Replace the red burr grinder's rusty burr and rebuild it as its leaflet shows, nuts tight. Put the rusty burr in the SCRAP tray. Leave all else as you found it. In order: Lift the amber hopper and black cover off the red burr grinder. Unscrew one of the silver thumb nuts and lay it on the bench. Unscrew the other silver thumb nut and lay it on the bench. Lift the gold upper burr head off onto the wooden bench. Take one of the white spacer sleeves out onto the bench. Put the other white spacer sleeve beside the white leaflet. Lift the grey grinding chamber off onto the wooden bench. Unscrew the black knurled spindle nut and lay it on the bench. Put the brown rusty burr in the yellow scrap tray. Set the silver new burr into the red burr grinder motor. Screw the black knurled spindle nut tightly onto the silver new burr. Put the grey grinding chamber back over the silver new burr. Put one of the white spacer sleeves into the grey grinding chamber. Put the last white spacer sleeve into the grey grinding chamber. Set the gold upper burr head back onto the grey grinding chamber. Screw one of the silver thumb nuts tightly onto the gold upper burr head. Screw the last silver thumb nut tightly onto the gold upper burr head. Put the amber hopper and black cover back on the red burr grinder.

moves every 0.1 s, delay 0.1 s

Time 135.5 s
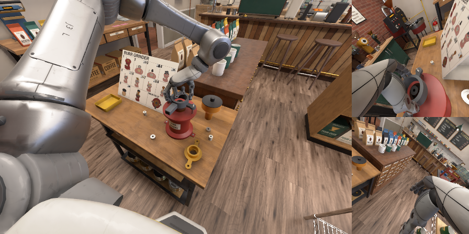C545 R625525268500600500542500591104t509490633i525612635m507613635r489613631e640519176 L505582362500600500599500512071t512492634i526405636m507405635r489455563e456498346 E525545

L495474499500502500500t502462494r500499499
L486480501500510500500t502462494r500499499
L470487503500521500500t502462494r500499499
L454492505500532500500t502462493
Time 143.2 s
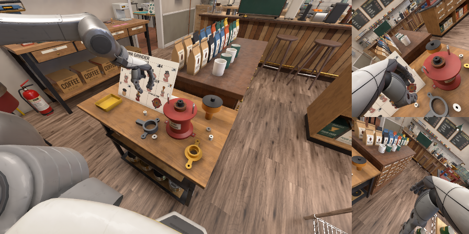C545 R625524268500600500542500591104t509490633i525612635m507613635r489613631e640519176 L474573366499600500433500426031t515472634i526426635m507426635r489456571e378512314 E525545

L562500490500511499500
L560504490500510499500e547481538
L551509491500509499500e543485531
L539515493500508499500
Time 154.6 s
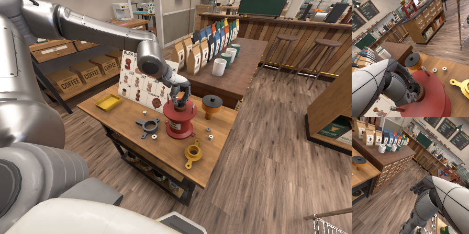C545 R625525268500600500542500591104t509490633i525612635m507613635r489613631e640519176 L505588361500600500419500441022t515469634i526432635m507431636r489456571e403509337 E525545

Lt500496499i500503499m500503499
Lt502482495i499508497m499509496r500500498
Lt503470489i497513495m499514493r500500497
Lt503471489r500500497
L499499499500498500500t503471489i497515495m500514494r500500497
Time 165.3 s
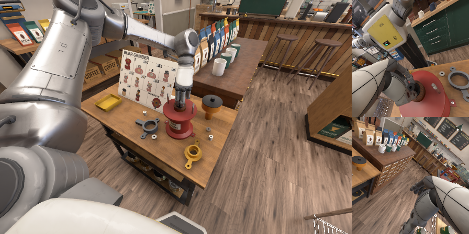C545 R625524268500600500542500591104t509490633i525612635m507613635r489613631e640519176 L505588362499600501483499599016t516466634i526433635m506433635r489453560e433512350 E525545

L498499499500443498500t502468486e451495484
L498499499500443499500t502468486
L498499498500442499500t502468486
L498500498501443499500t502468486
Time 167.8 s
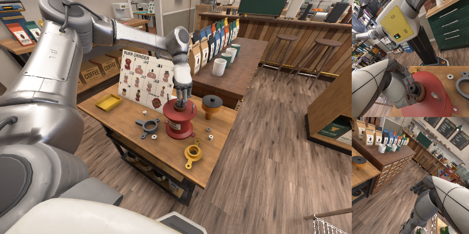C545 R625525268500600500542500591104t509490633i525612635m507613635r489613631e640519176 L505586362502600500492500600030t515473634i526426635m507426635r489457570e429517351 E525545

L500499499501557502500e546495504
L500499499501557502500
L500499499501557501500e536480495
L500499499502557501500e532465487
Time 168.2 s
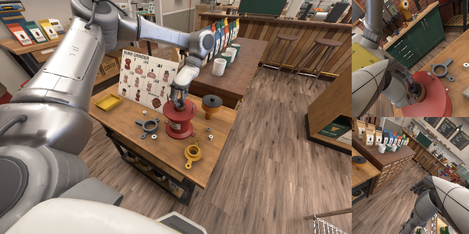C545 R625525268500600500542500591104t509490633i525612635m507613635r489613631e640519176 L505586361501600499570500571030t515472634i526426635m507426635r489457571e446516353 E525545

L499498499502557501500e523467486
L499498499501557501500
L498499499501558501500
L498499500502558500500e490482491
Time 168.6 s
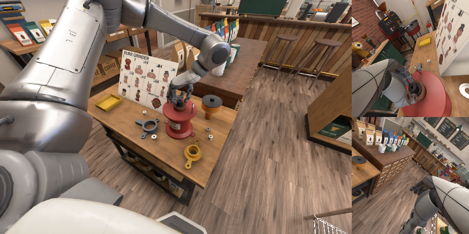C545 R625525268500600500542500591104t509490633i525612635m507613635r489613631e640519176 L505586361500600499600499492030t515472634i526426635m507426635r489457571e454504349 E525545

L499498500501557499500
L498498499501557500500
L498499499501557500500
L498499499501558499500
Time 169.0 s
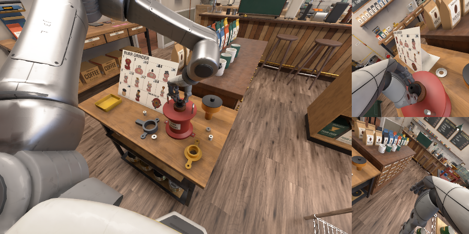C545 R625525268500600500542500591104t509490633i525612635m507613635r489613631e640519176 L505586361499600499558499419030t515472634i526426635m507426635r489457571e445498346 E525545

L498499499501558498500
L498499499500557499500
L498499499500556499500
L498498499500555498500e444517484
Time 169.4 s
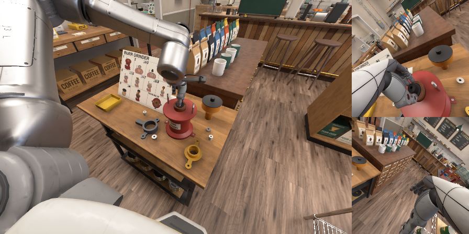C545 R625525268500600500542500591104t509490633i525612635m507613635r489613631e640519176 L505586361498600499476498403030t515472634i526426635m507426635r489457571e423500342 E525545

L497501500500549498500
L498504500500540497500
L499504500500524497500
L499501501500509498500
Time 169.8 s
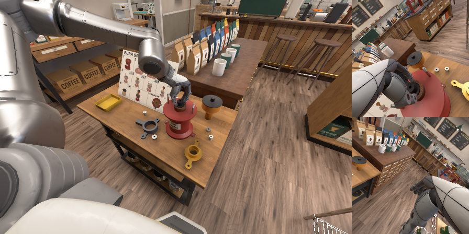C545 R625525268500600500542500591104t509490633i525612635m507613635r489613631e640519176 L505588361498600500421499438030t515472634i526426635m507426635r489457571e405507337 E525545

hold
hold
hold
L499499499500500499500
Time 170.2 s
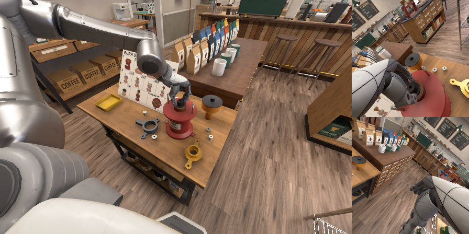C545 R625525268500600500542500591104t509490633i525612635m507613635r489613631e640519176 L504588361499600500419499441030t515472634i526426635m507426635r489457571e403509337 E525545

Lt500499500i500502500m500502500
Lt501496500i500505500m500505500
hold
Lt501496500i500505500m500505500
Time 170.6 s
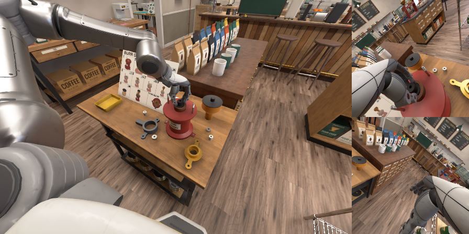C545 R625525268500600500542500591104t509490633i525612635m507613635r489613631e640519176 L505588361500600500419500441024t515470634i526429635m507429635r489457571e402509337 E525545

Lt500497500i500505500m500501500
Lt500497501i500500499
Lt500493498i499504498m500505498r500500499
Lt502480493i498511496m499511495r500500497
Lt503469487i497517495m499517493
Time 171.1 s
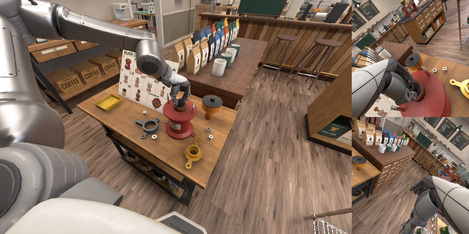C545 R625525268500600500542500591104t509490633i525612635m507613635r489613631e640519176 L505588361500600500419500441018t516466634i526432635m507431635r489457570e402509337 E525545

Lt503469486i497517494m499517492r500500497
L500499499500496500500t503469486i497518494m499517493r500500497
L500499499500484500500t503469487r500500497e512490502
L500500499500469500500t503469487r500500497e521489507
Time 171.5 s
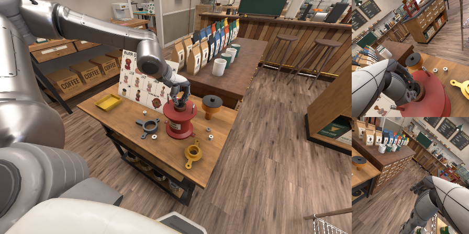C545 R625524268500600500542500591104t509490633i525612635m507613635r489613631e640519176 L505588361500600500426500433016t516465634i525433635m505433635r489457566e405507337 E525545

L500500499500455501500t503469487r500499497e533492515
L500499499500446501500t503468486r500499497
L500499499500443501500t503468486r500499497
L500499499501442501500t502468486r500499498e564490517
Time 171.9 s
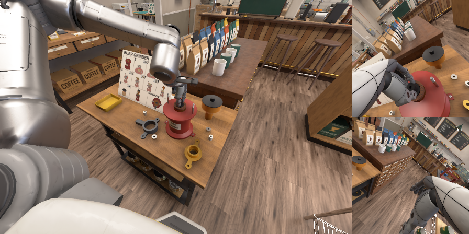C545 R625524268500600500542500591104t509490633i525612635m507613635r489613631e640519176 L505588361501600499481499402016t516465634i525433635m505433635r489456563e416504341 E525545

L500500499501442501500t502468486e565491513
L500499499500442502500t502468486m501515493r500498499e560495509
L500499500499443502500t502468486
L499500500500443501500t502468486
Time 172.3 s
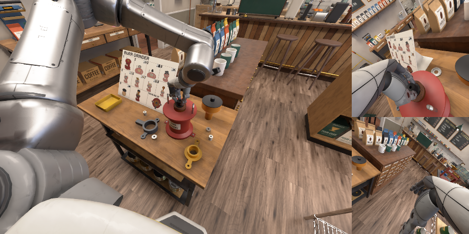C545 R625525268500600500542500591104t509490633i525612635m507613635r489613631e640519176 L505588362501600500571499430016t516466634i525433635m507433635r489454561e445502348 E525545

L499500500500443501500t502468486e532510506
L499500500499443501500t502468486e528501501
L499499500499442500500t502468486e519503501
L499499500500442500500t502468486
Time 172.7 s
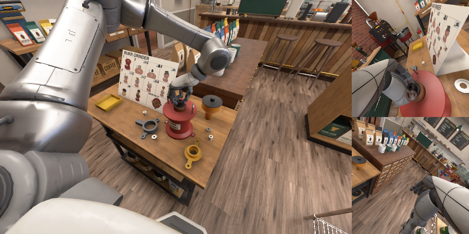C545 R625525268500600500542500591104t509490633i525612635m507613635r489613631e640519176 L505588362500600500600500497016t516466634i525433635m507433635r489453560e454504349 E525545

L499499500500442499500t502468486
L498499500500443499500t502468486e486515507
L498500500500443499500t501469486
L498500500500442499500t501468486
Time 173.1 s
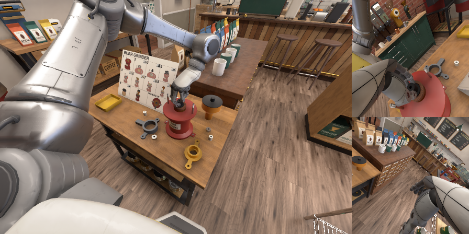C545 R625525268500600500542500591104t509490633i525612635m507613635r489613631e640519176 L505588362499600501567500575016t516465634i525433635m507433635r489453560e452509351 E525545

L498499500500443499500t501468487
L498499499500443498500t501468487
L498499499500442498500t501468486
L498499499500442498500t501468486
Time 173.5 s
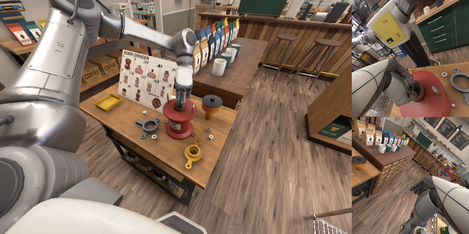C545 R625525268500600500542500591104t509490633i525612635m507613635r489613631e640519176 L505588362499600501486499599016t516466634i525433635m507433635r489453560e437512351 E525545

L498499499500442498500t501468486i498516494e451494482
L498499499500443498500t501468486
L498499499500443499500t501468486i497516494
L498499499500445499500t501468486e466492479
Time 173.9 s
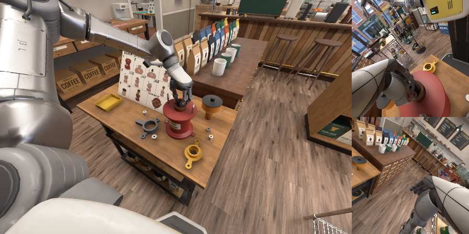C545 R625524268500600500542500591104t509490633i525612635m507613635r489613631e640519176 L505587362499600500415499553016t516466634i527434635m507433635r489453560e416509344 E525545

L499499498501455498500t501468486e476492483
L499499498501468498500t501468486e487492488
L499499499500484499500t501468486
Lt501468486
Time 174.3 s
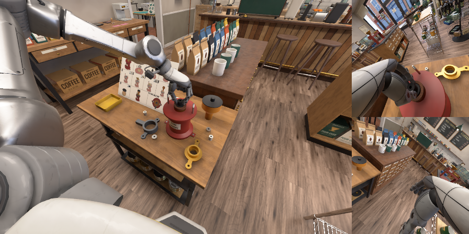C545 R625524268500600500542500591104t509490633i525612635m507613635r489613631e640519176 L505587362500600500400500497016t516466634i526434635m507433635r489453560e406505336 E525545

L499499499501499500500t501468486
Lt501468486
Lt501468486
Lt500478492i498511496m499510495
L499499499500501500500t500495498i500503499m500503499
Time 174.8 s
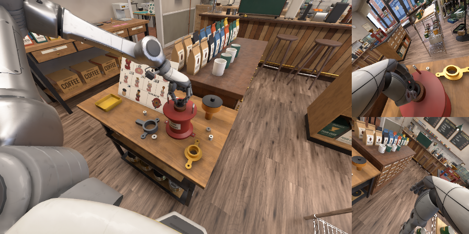C545 R625524268500600500542500591104t509490633i525612635m507613635r489613631e640519176 L505587362500600500400500495016t516466634i526434635m507433635r489453560e405504335 E525545

Lt500501500i500499500m500499500
L499499499500501500500
L499499499500504500500i499499500m500499500
L499497499500516500500t500500499i500499500
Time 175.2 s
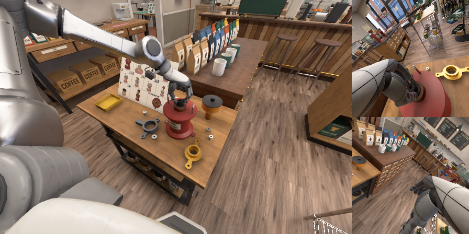C545 R625524268500600500542500591104t509490633i525612635m507613635r489613631e640519176 L505587361500600500400500497021t515468634i526432635m507431635r489453560e405504336 E525545

L499496500500530500500t500503500i500497500m500497500
L499496500500544500500t499505500i500495500m500495500r500502504
L499497500500553500500m500495500r500501506
L500498500500556500500m500498500r500501506
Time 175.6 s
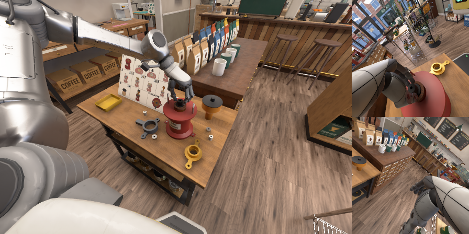C545 R625524268500600500542500591104t509490633i525612635m507613635r489613631e640519176 L504586362500600501417500556030t515472634i526427635m507426636r489455564e411513343 E525545

L501499500499557501500t500500501r500501506
L501500500500557501500e555506521
L500500499500557501500t500499500r500501503
L500499499501557502500r500501502
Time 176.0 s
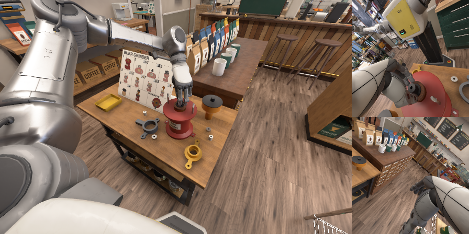C545 R625525268500600500542500591104t509490633i525612635m507613635r489613631e640519176 L505586362502600500479500598031t515473635i526426635m507426635r489456570e426517350 E525545

L500499499501557502500
L500499499501558502500e545494503
L500499499501557502500e539486498
L501499499501557501500e535474492
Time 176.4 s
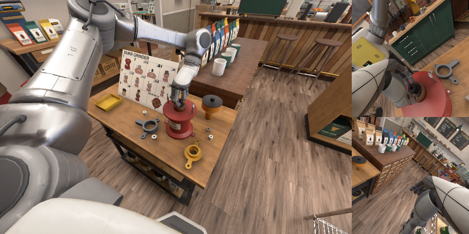C545 R625525268500600500542500591104t509490633i525612635m507613635r489613631e640519176 L505586362501600499569500572030t515472634i526426635m507426635r489457571e448514353 E525545

L500499499502557501500e529467487
L499499499502558501500
L498498499502557501500e505479490
L498499500501557500500
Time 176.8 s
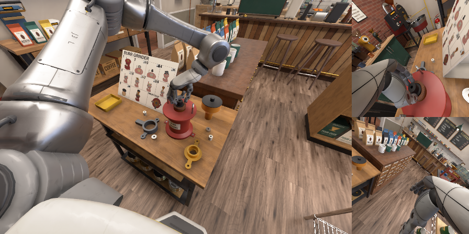C545 R625525268500600500542500591104t509490633i525612635m507613635r489613631e640519176 L505586361501600499600499495030t515472634i526426635m507426635r489457571e454503348 E525545

L498499500501558500500
L498499499502557500500e478484491
L498498499502557500500
L498498499501557499500e455499494
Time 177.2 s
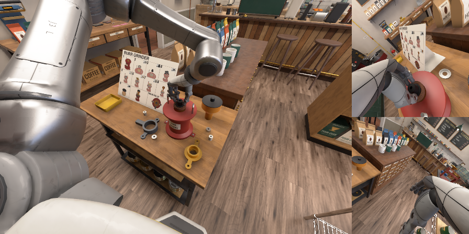C545 R625525268500600500542500591104t509490633i525612635m507613635r489613631e640519176 L505586361500600499568500427030t515472634i526426635m507426635r489457571e448498346 E525545

L498498499500557499500
L498499500500557499500
L498499499501557499500e440511487
L498499499500557498500
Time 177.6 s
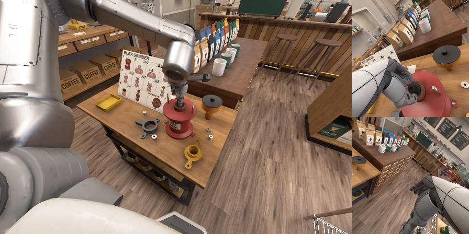C545 R625525268500600500542500591104t509490633i525612635m507613635r489613631e640519176 L505586361498600499489499401030t515472634i526426635m507426635r489457571e426499343 E525545

L498500499500554498500
L497503500500544497500e463516488
L498504501500533497500
L500502501500518498500
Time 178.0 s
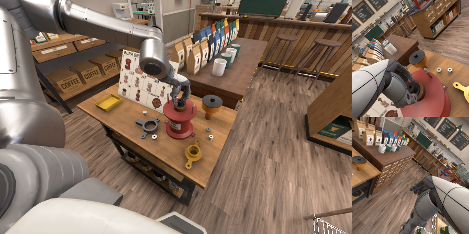C545 R625525268500600500542500591104t509490633i525612635m507613635r489613631e640519176 L505587361498600500426499433030t515472634i526426635m507426635r489457571e406506337 E525545

hold
hold
hold
L498499499500500499500t500499500i500502500m500502500
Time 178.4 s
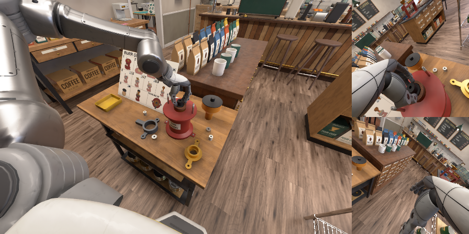C545 R625525268500600500542500591104t509490633i525612635m507613635r489613631e640519176 L505588361499600500419499441030t515472634i526426635m507426635r489457571e403508337 E525545

Lt501496500i500505500m500505500
L499500499i500505500m500505500
Lt501496500i500505500m500505500
Lt501497500i500502500m500505500
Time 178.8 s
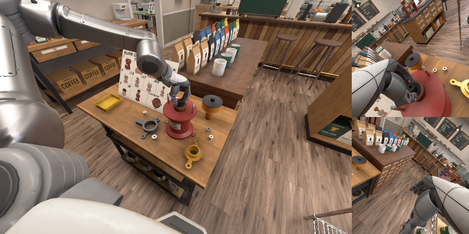C545 R625525268500600500542500591104t509490633i525612635m507613635r489613631e640519176 L505588361500600500419500441022t515469634i526430636m507430636r489457571e403508336 E525545

Lt500500501i499500500m500501500
Lt501488497i499507498m500506497r500500499
Lt502476491i498513495m499512494r500500497
L499499499500497500500t502478492i498512496m499511495
L499499498500487500500t502479492i498512496m499512495r500500497
L500499498500474500500t502478492i498513496m500513495r500500497
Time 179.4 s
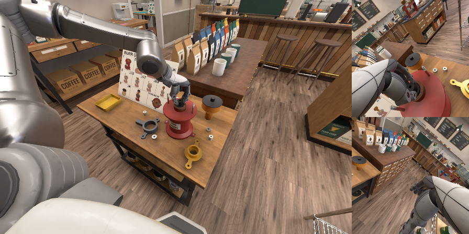C545 R625525268500600500542500591104t509490633i525612635m507613635r489613631e640519176 L505588361500600500420500440017t516466634i526433635m506433635r489457569e403508336 E525545

L500499498500461500500t502475491i498515496m500514495r500500497
L500499499500452500500t503470488i497517494m500516493r500500497
L501499499500448501500t503469487m499517492r500499497e556483516
L501499499500446501500t502472488i497515494m499515493r500499497
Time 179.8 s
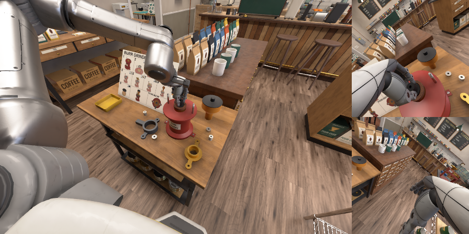C545 R625525268500600500542500591104t509490633i525612635m507613635r489613631e640519176 L505588361501600499463499407017t516466634i526433635m507433635r489457565e414503340 E525545

L501499499501446502500t502474490i498514495m499513494r500499497
L500499499501446502500t502476491i498513496m500512495r500499498e558497511
L500499499500446501500t502476492i498512496
L500499499500445501500t501478492m500511495r500498499
